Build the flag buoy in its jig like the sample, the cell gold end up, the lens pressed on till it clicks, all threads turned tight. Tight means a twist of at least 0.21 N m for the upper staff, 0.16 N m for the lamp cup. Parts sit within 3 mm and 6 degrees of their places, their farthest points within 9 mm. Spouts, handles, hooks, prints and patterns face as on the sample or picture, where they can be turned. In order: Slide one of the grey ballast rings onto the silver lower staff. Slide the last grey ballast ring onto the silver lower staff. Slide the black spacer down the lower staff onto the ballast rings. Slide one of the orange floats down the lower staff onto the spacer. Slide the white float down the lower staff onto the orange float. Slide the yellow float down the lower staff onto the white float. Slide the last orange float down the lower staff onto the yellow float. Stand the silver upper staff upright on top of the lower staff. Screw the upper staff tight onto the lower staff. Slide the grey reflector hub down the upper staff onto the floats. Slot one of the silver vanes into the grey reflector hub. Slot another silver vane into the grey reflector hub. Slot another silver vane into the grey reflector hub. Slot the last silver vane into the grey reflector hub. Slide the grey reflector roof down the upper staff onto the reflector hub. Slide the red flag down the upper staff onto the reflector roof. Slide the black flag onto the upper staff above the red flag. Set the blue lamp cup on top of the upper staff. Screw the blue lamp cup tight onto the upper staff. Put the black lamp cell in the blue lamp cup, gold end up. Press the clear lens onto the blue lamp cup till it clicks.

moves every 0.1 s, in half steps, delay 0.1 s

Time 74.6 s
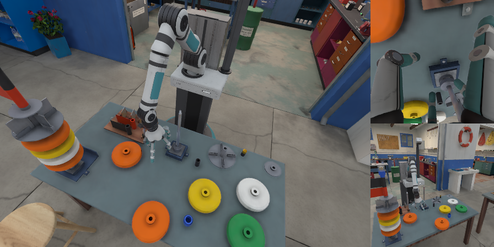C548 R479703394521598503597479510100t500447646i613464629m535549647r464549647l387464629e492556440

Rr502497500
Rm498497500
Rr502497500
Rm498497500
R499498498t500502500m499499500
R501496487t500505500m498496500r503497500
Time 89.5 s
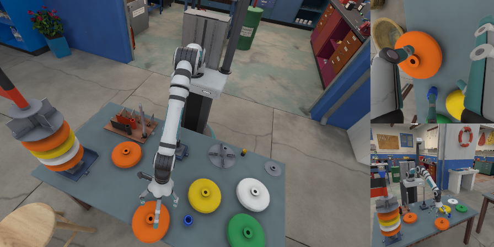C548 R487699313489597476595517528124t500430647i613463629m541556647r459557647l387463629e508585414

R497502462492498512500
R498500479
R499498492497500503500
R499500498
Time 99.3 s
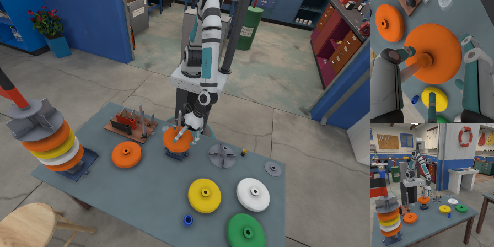C548 R515677395467594488589526462114t500433647i589471645m538552647r462552647l410471645e527537460

R561480533t500496500i516495491m504505500r496505500l485495491
R555488529t500496499i513496492l485495490
R537494521i511497492l489497492
R521496513t500500499i508498493l493498494
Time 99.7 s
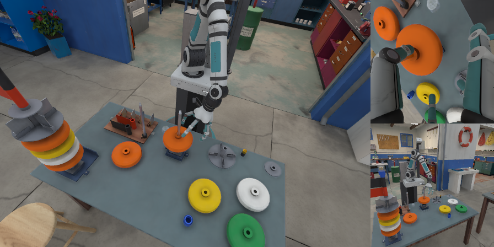C548 R527673401467594488588527462125t500429647i606466636m541557647r458557647l393465635e530534468

R511498506i505498495l496499496
Ri502499498l498499498
Ri504498496l496499496
Ri504499496l496499496
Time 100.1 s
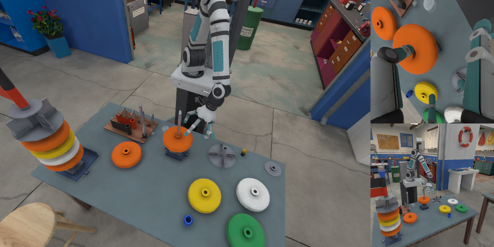C548 R530673402467594489588527462125t500429646i610464632m542557647r458557647l390464632e531534469

Rl497499497
Rl497499497
R501500502i503499497r501500500
R508502494500498500500
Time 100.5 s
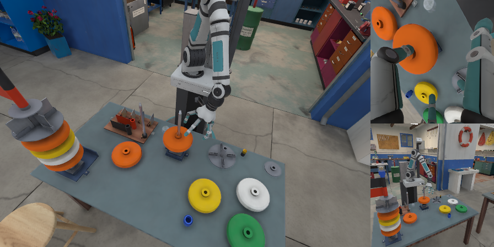C548 R530673402467594489588527462125t500429646i610464632m542557647r458557647l389464631e531534469

R522504485500496500500
R541512468500492500500
R559518454500490500500
R572522444500488500500
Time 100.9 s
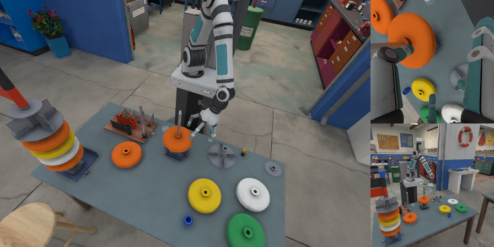C548 R536675397467594488590527465125t500429646i612464630m542557647r459557647l389464631e534535465

R579522439500486500500
R581524439500486500500
R580524437499486498500
R578524437499484498500
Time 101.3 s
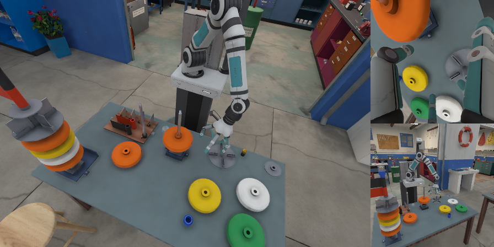C548 R553681384468594485593528474125t500429646i612464630m542557647r459557647l389464630e543542453

R578522437499484498500
R581522439498486501500
R581524439498486501500
R581524439499486498500
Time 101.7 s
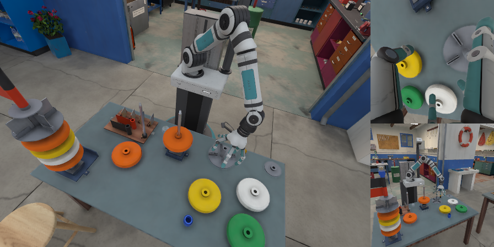C548 R573687368469593481595528486125t500429646i612464630m542557647r459557647l388464630e555555441

R579522439499486498500
R578522437499484498500
R578524437500484500500
R581524439498486501500
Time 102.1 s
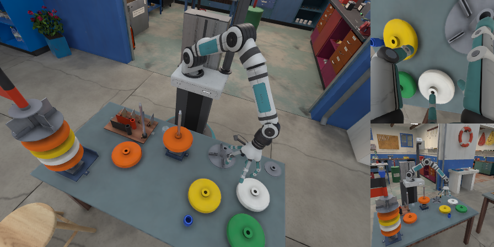C548 R588691356472594479596528495125t500429646i612464630m542557647r459557647l388464630e561565435

R581524439497486499500
R577522440499486498500
R571522442499486498500
R560518451497488499500
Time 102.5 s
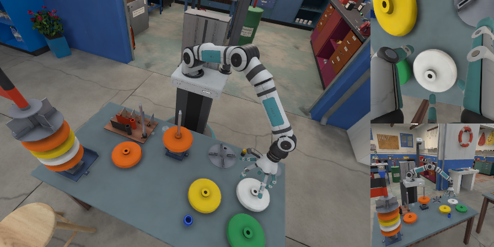C548 R607698341474594477596528506125t500429646i612464630m542557647r459557647l388464630e571587427

R547512463497490499500
R529506477
R516504487
R508500494499498498500
